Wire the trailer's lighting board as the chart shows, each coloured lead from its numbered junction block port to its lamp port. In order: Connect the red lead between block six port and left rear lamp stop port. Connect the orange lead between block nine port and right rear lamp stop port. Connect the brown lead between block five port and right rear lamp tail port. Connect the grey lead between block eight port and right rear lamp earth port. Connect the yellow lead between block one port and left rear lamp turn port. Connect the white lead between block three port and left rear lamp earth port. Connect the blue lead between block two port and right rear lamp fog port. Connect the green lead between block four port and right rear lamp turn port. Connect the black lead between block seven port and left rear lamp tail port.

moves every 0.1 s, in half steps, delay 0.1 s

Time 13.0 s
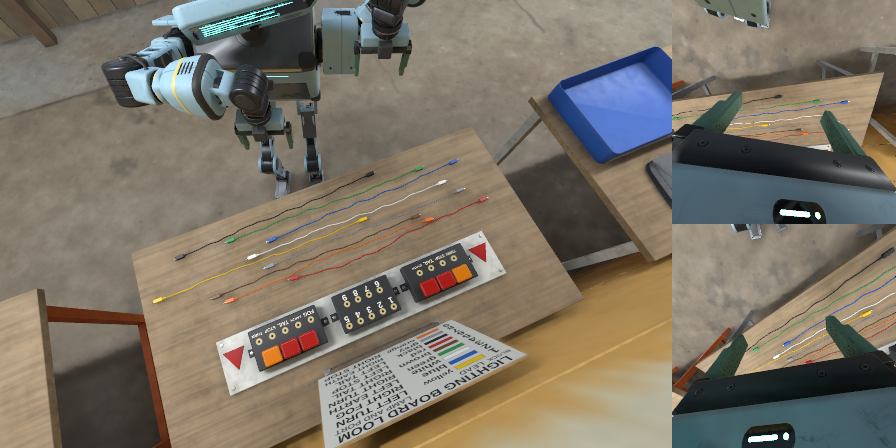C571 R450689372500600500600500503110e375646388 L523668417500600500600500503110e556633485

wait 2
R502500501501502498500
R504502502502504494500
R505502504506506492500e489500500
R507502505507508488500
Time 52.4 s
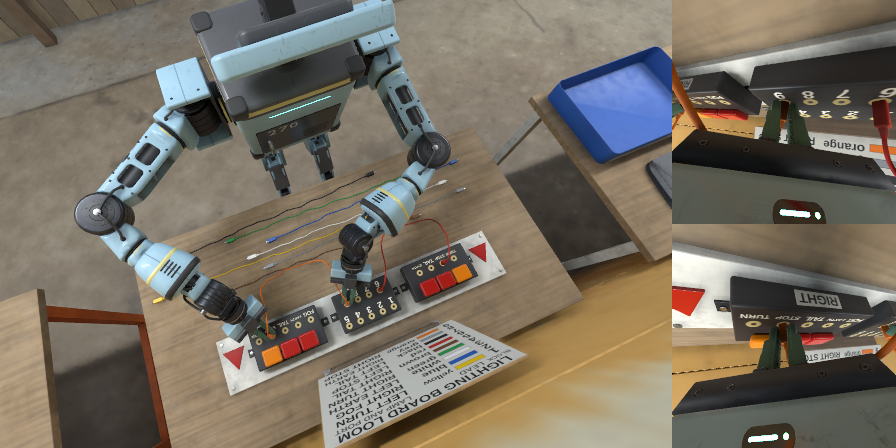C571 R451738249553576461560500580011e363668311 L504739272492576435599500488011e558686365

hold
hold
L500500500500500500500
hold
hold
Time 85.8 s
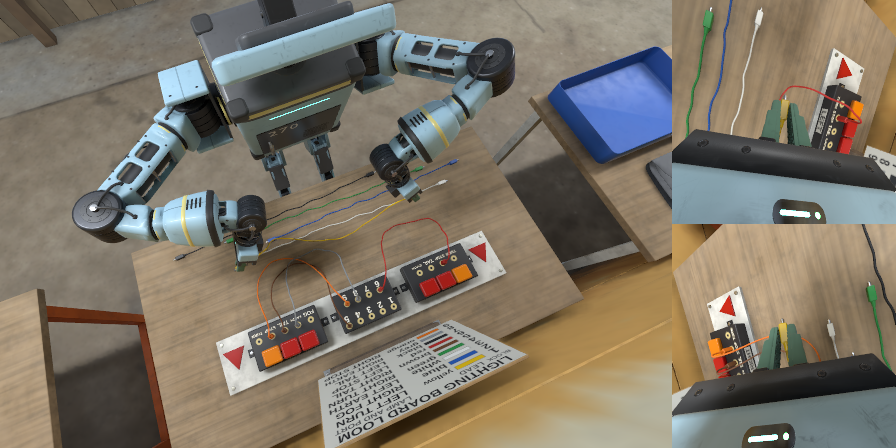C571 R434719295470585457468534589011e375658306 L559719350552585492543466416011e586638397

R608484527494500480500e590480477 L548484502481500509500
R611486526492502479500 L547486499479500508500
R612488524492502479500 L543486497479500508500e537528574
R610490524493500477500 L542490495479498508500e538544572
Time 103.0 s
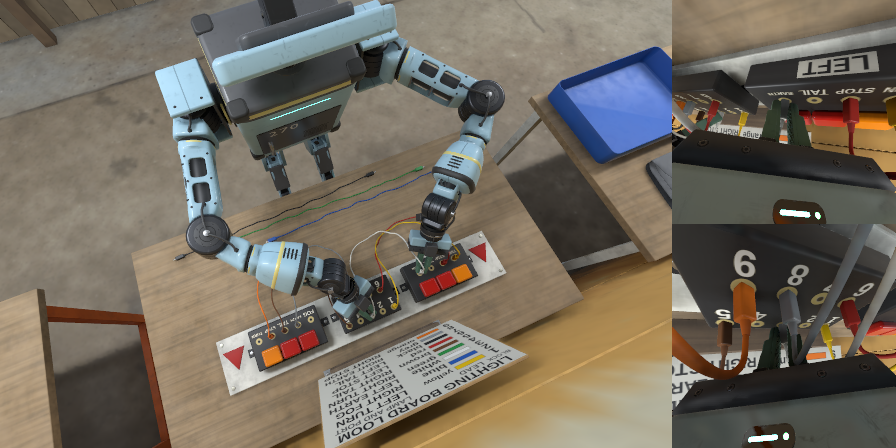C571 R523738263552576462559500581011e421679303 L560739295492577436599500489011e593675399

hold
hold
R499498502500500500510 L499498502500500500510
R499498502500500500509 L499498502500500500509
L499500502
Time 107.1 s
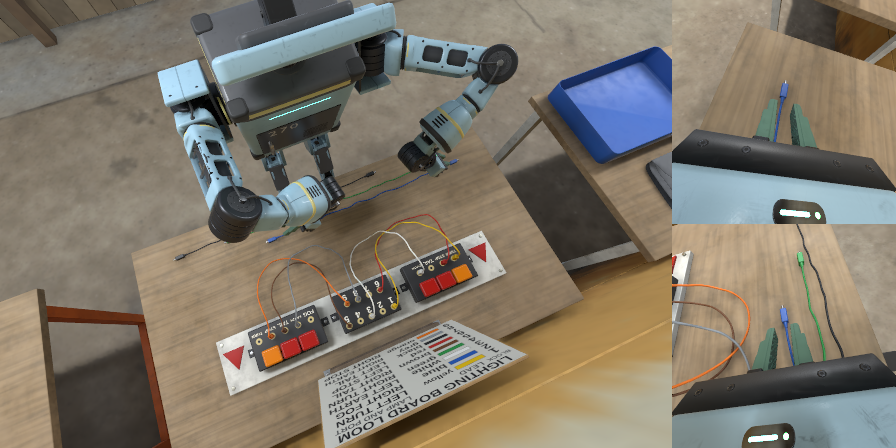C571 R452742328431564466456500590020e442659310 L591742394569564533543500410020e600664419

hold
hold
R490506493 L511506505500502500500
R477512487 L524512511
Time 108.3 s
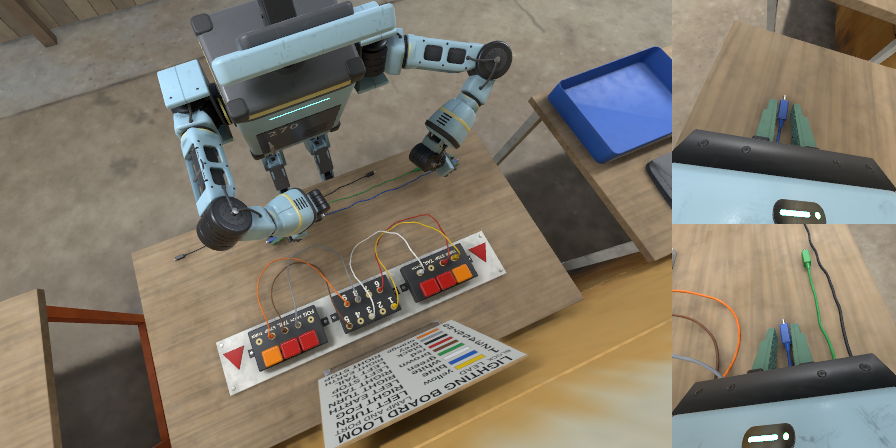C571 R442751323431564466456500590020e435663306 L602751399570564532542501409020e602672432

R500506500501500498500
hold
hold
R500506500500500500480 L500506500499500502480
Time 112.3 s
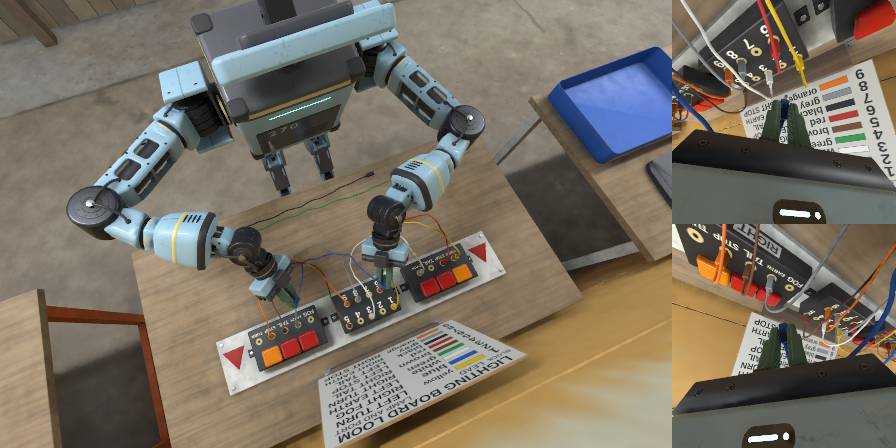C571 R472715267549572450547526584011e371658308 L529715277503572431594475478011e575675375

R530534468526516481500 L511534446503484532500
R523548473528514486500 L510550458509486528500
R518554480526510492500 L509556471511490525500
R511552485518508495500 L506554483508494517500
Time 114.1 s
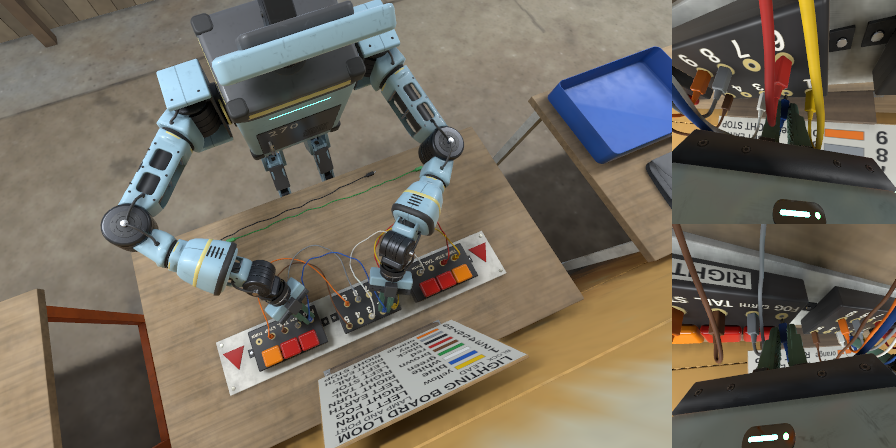C571 R478736260552576461559500580011e380668304 L531736267493576435599500489011e568689372

R498526499 L499526502
R498532499 L500532500
R499536497 L500536500
R499534497 L500534500
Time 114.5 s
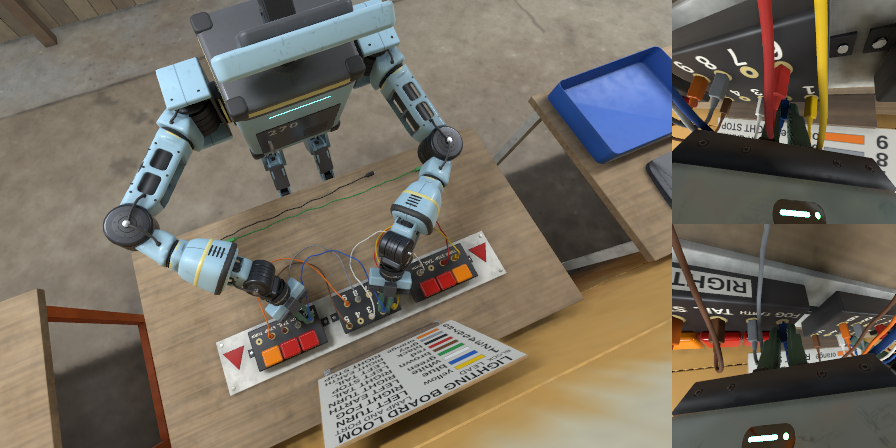C571 R478738260553575460559501580011e380670304 L531739266493574434599500489011e567690372

hold
R498520499505500504500 L500518500
R498510499 L500510500
R498504499 L499502502
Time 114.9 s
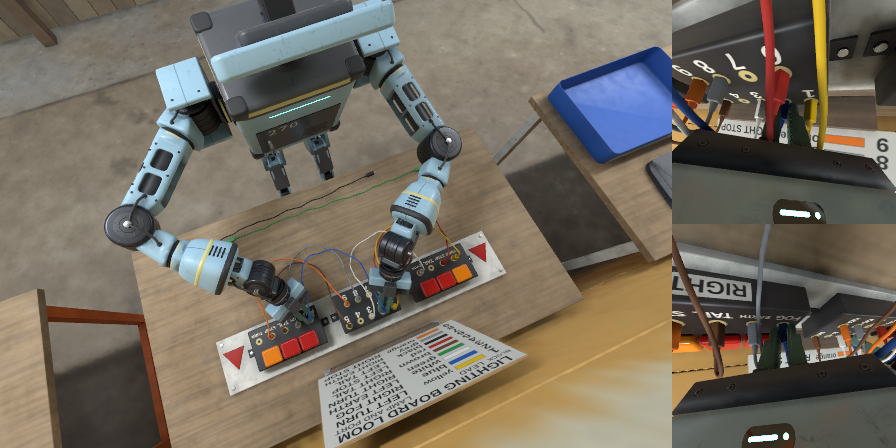C571 R478738260553575460559500580011e380670304 L531739266493575434599500489011e568689372

R498498499 L499498502
R498496499 L499496502
hold
hold
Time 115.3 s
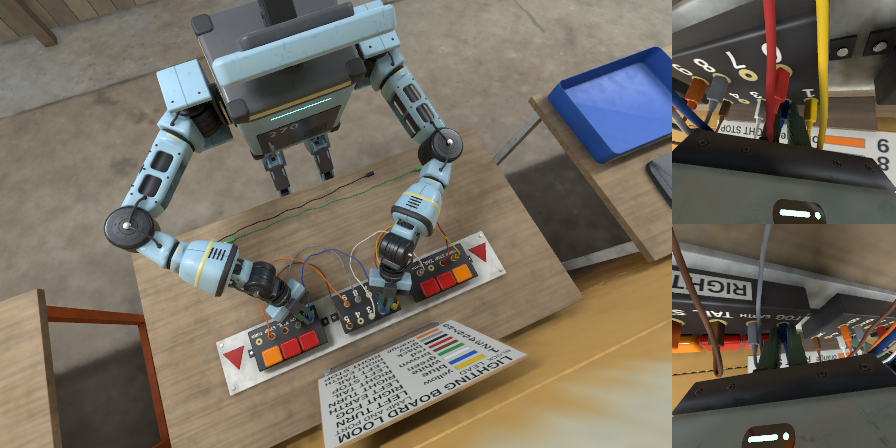C571 R478738260552576462559500581011e380669304 L531739266493576435599500489011e568689372

R498496499500500500510 L499496502500500500510
R498496499500500500509 L499496502500500500509
hold
L502502501
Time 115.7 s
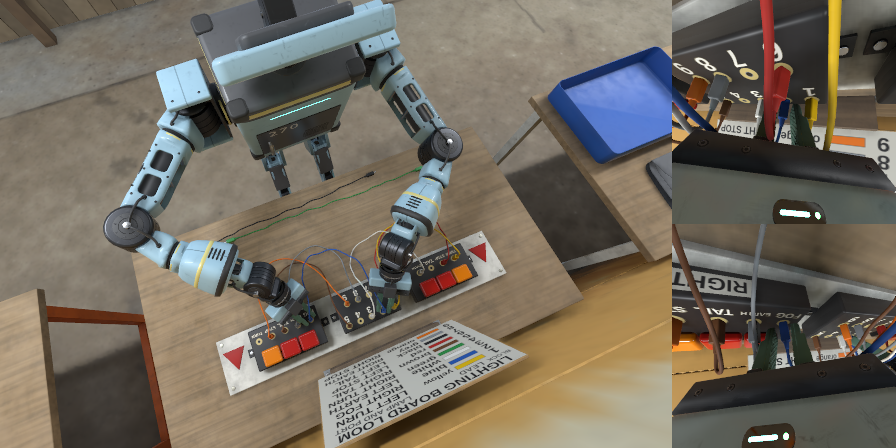C571 R478737260552576462559500581020e380669304 L531738267493576435599500489020e568689372

R497498503 L502498505
R490486508 L502486514
R481470518 L504468526
R471454526501498503500 L502454540503502497500
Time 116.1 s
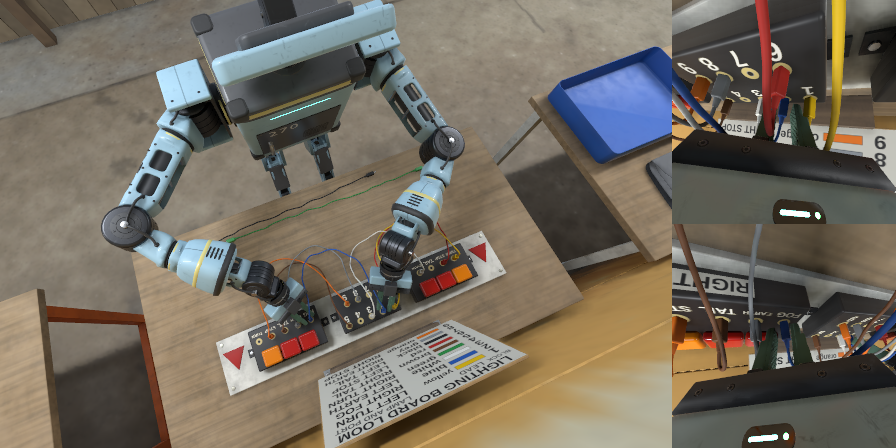C571 R477735261552576462559500581020e377668305 L531736269493576435599500489020e571687374

R465442534501494512500e467456516 L503444552510506493500
R463434543503488523500e476446513 L501434562519510487500
R466436546504486530500e489444510 L501434566525514483500e520436505
R469446545505484533500 L500444564529516480500e509438500
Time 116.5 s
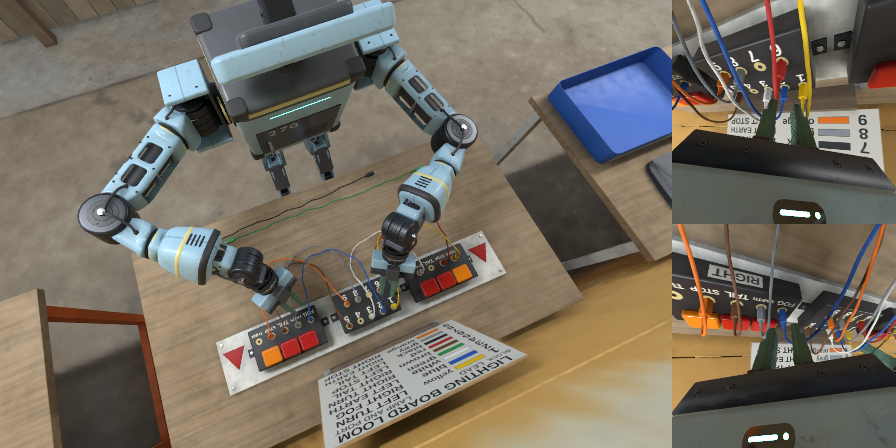C571 R469722269545582465554506584020e371657308 L532722281495582443598494483020e577677377

R472452542505482533500 L503450561529518480500e503444499
R471468544506482536500 L505466566529518480500
R469480543506484536500 L512478571529516480500
R468486542506484536500 L514486575529516480500
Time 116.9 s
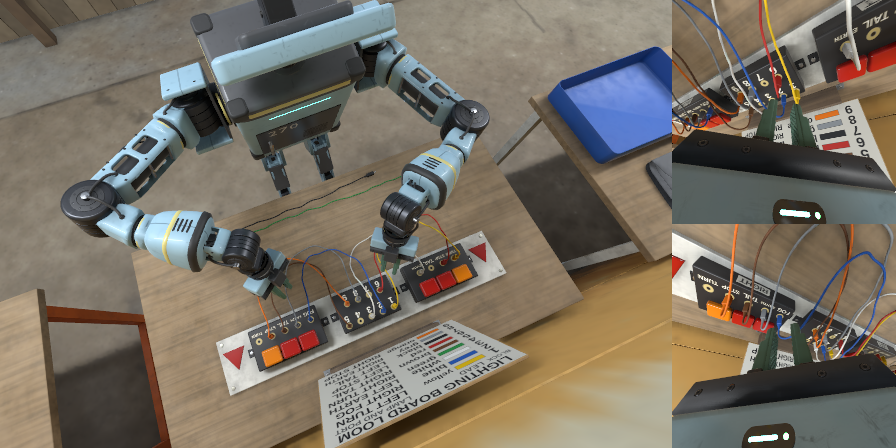C571 R462713279527592472540516590020e372649309 L533713295502592461594484468020e579667378

R465492543504482535500 L516492575529516480500
R464498545504482535500 L517498578530516478500
R462502544507484534500e517476501 L520502582530518478500e509476513
R462504544507484534500e520478500 L522504582529518480500
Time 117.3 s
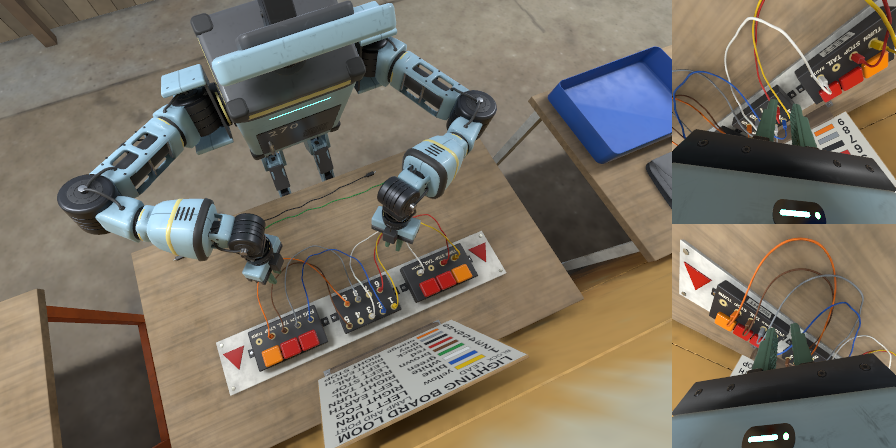C571 R454711288505597477523521595020e375644309 L537711312514597480586478453020e581662381

R462506544504484535500e520478500 L524508583529516480500
R460512544504484535500 L524512583529516480500
R460514544504484535500 L525514586531516481500e509472515
R460512544505482533500 L525512586530516478500e505448518
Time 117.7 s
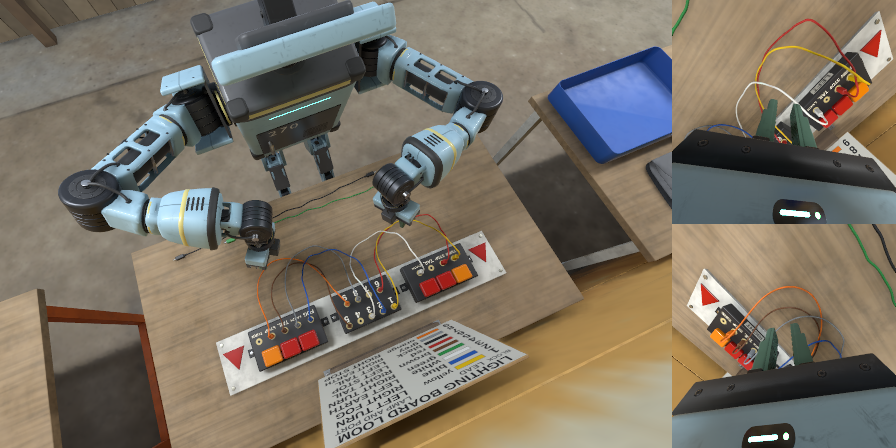C571 R445713298483596479506522597020e380640309 L542713330527596498575478438020e584658385

R460516545505484533500 L525516586530516478500e500444515
R460518544504484535500 L525520586529516480500e500452515
R460526544504484535500 L527526587529516480500e494462508
R462530544505484533500 L527528587529516480500e498478505
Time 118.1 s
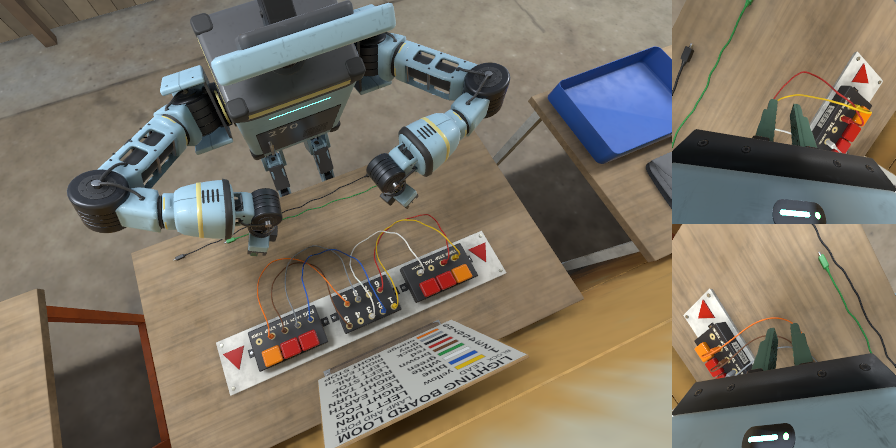C571 R436716307461590478487519597020e387639308 L548716349542590513563481425020e584647388

R460536545505484533500 L525536586529516480500e499502497
R458544545504484535500 L527546587529516480500
R460556544503486532500 L527554585526514481500
R465564539505486528500 L525564580523514482500
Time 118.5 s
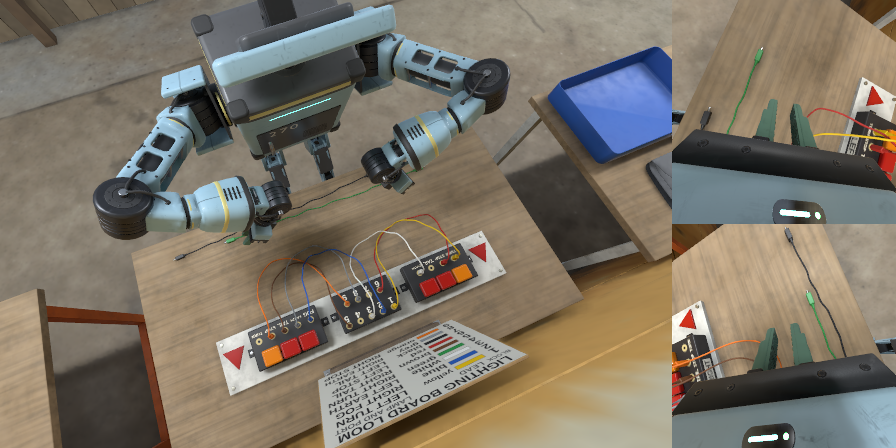C571 R427725317443578474471511595020e399644304 L553725369558578525551490414020e584651388

R468566536504488526500 L521568571523512484500
R473560531504490521500 L517558560519510487500
R479546523502492516500e546540495 L514546546513508491500
R484532517501494512500 L509532533510506493500
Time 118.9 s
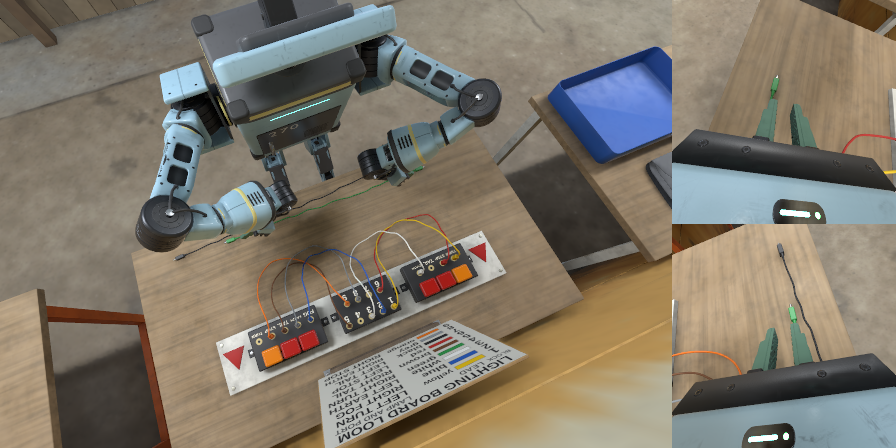C571 R420739325432567470462502592020e411656301 L558738383568567530542498409020e584661384

R491518511501496507500 L504518520
L501508507
R500502500 L502502501500500500500
hold
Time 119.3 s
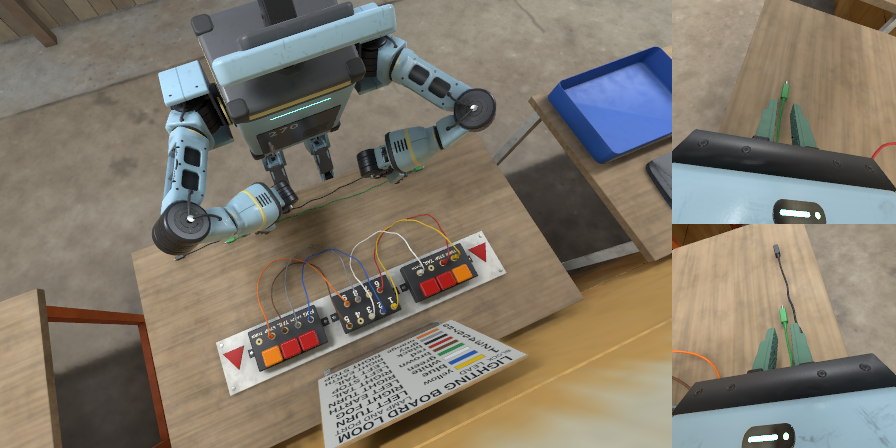C571 R418742326430564469459500591020e413658301 L559742387570564531540500408020e583663384

hold
R490506493 L509506504
R479512488 L523512508500502500500
R468518483 L534518513
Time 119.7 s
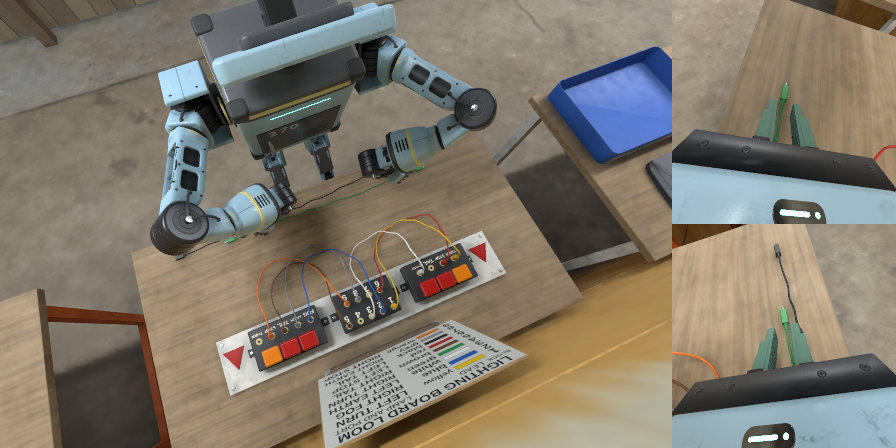C571 R416743325430564469460500591020e411659301 L561743388571564530540500408020e585664385

R463522481 L539522516500502500500
R465524484 L535524514500502500500
R473524488 L528524511e510504516
R484522491 L517524506
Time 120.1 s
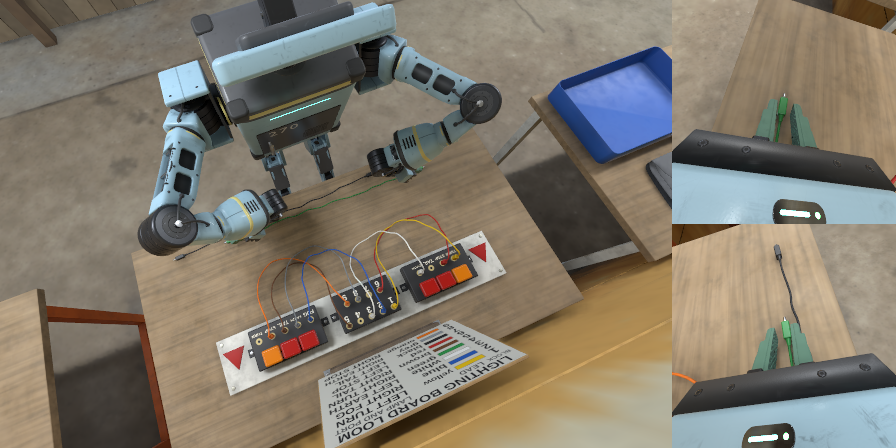C571 R409748322430564469460500591020e404661300 L569748391571564530539500408020e589665391

R492520494 L510518502
R496514498 L504514502
R500508500 L500508500
hold
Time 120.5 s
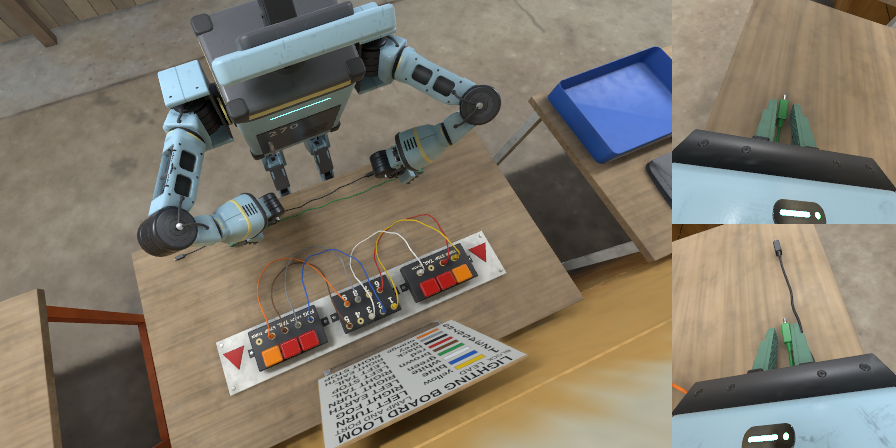C571 R408751321430564469460500591020e404663300 L570751391571564530538500408020e589667391

hold
R500506500501500498480 L500506500499500502480
hold
hold
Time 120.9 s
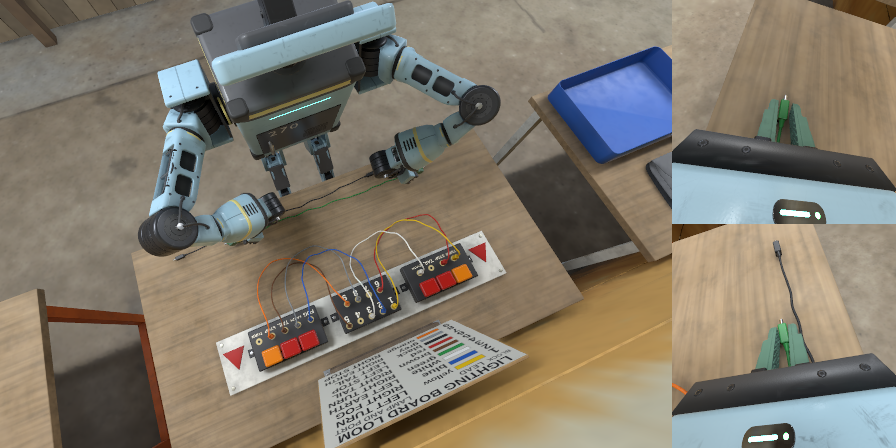C571 R408751321430564468459501591011e404663300 L570751392571564530538500408011e589667391

hold
R502498496502500496500 L501498494497502503500
R502484495502500495500 L502482490496502505500
R508460488502500490500 L501460483492500507500
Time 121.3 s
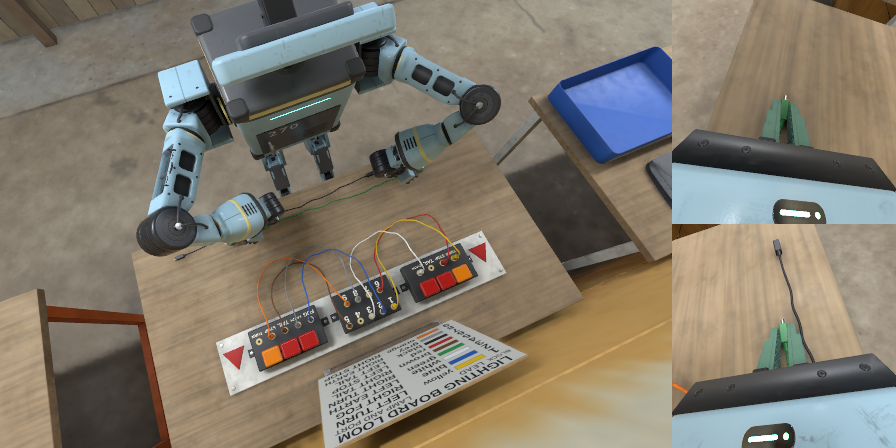C571 R408750320431566469459500591011e402661300 L570750391570565528538500407011e590665392

R510442483500500485500e438452511 L494444475489500510500
R510438469497500481500e417456517 L481438459485500513500
R507440450495500478500e411452526 L463440437482500511500
R506444439493500477500e415456532 L450446420480498511500
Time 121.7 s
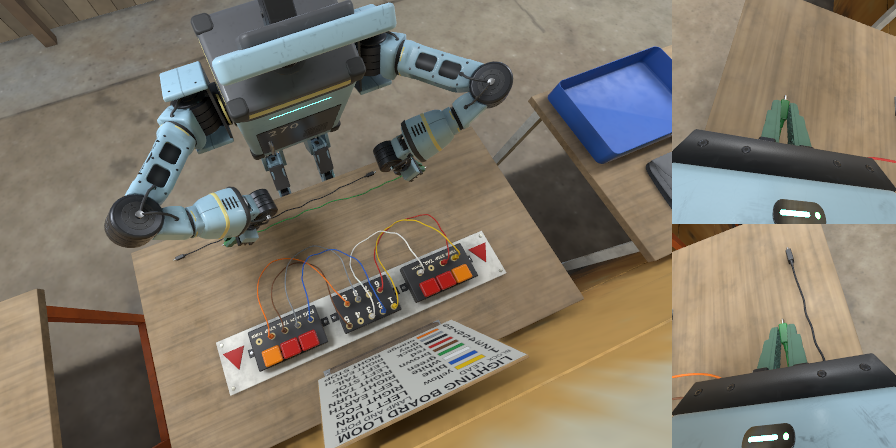C571 R410736313441574468460507591011e386650304 L566737381564574520538492408011e591654396

R503452440493500477500e406484534 L444452415478498510500
R501456444492500479500e413502533 L442454414478500510500
R501460444490500478500e423504533 L440460414478500510500
R504462443488500477500e431514532 L438464413476500509500
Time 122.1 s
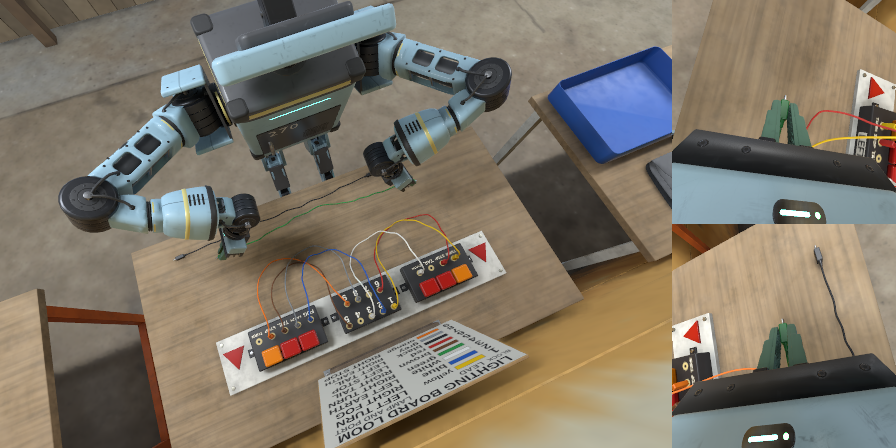C571 R411726300454581464463519591011e367648312 L553727362558581509540481411011e584648388

R506462443489500475500e437516533 L434464413474500510500
R506470448489500475500 L431470416474500510500
R509470451488500473500 L428470417474500510500
R511476457489500471500e455526528 L423476419473500512500e455490460
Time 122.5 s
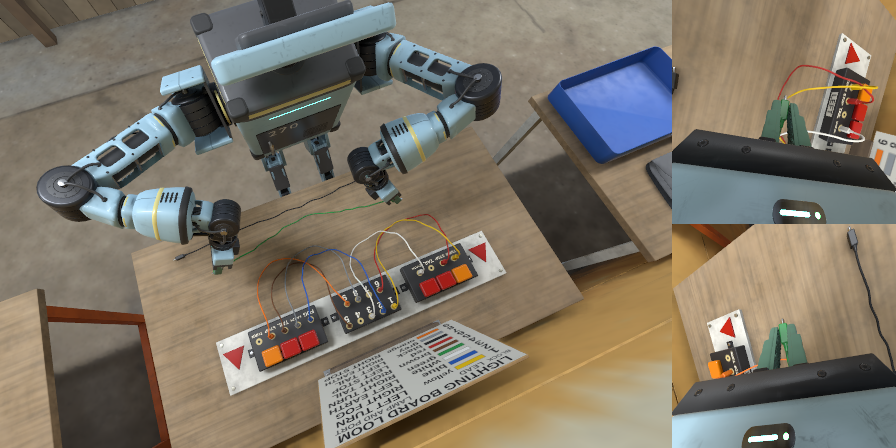C571 R413719289471586457468533589011e355651319 L538719343552585492543466416011e575645379

R515478458487502470500e458530525 L420478420470500513500e454492461
R515482463488502468500 L417480421467500514500e453498463
R518484466489500466500 L417484421467500516500e452502465
R521486468488502464500 L422488421466498517500e457504469
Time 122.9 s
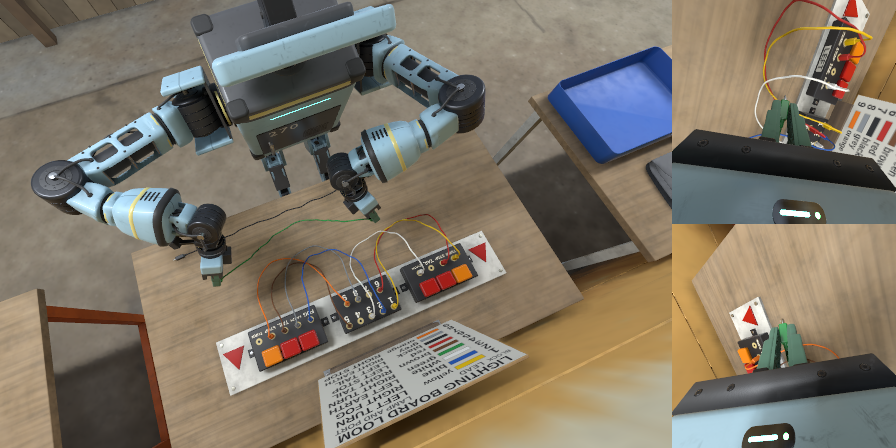C571 R416714280491586450479547586011e346656325 L520715325543586472547452426011e564644370

R523492469490504465500 L432492423467498520500
R524492467492504464500 L447492423469498521500
R525492465495504463500 L462492424470496524500
R525494465498506462500 L476494423471494524500
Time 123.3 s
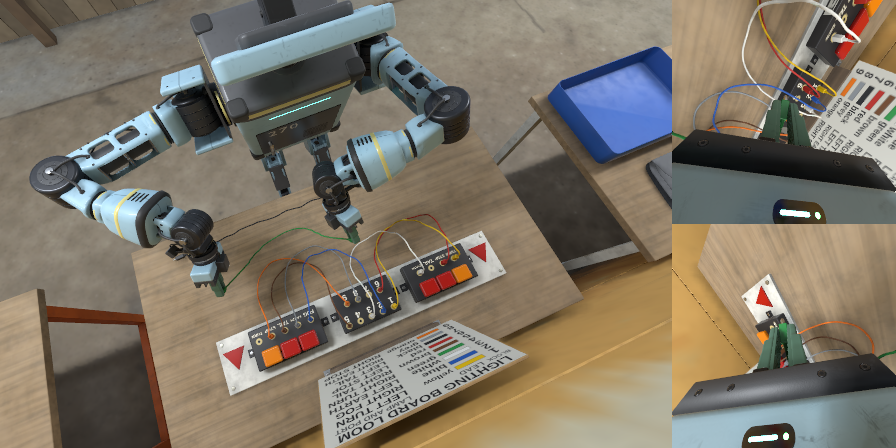C571 R421713273513583446496555583011e342660329 L507713308531583453558444440011e558647366

R525496463499508462500 L486498424473492525500
R526496461503510464500 L498498427474490528500e513524501
R526498461505512465500 L509498427476488529500e518526504
R528498462507512466500 L515500428478488529500e518532504
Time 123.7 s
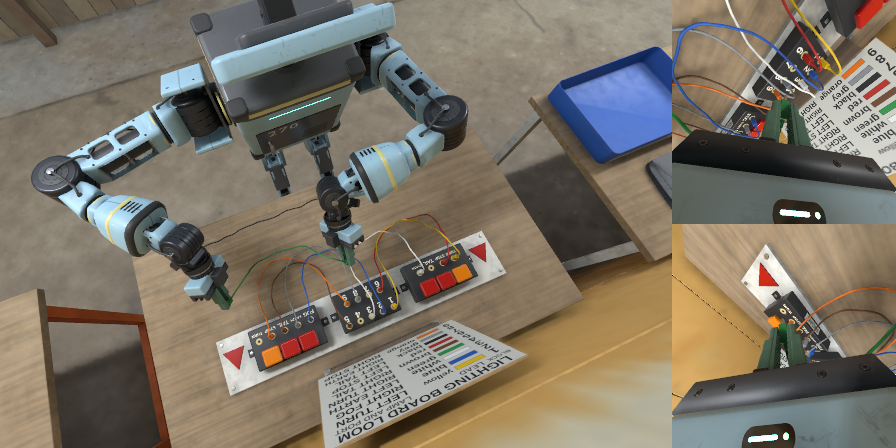C571 R427712265531578446518551584011e341662329 L506712292519577440573448456011e559653365

R526500461509514467500 L521502430482486531500e518536504
R527500460511514466500 L522502431483486532500e517534506
R526506461512514468500 L523508434486486531500
R526508461513516471500 L523510434488484532500
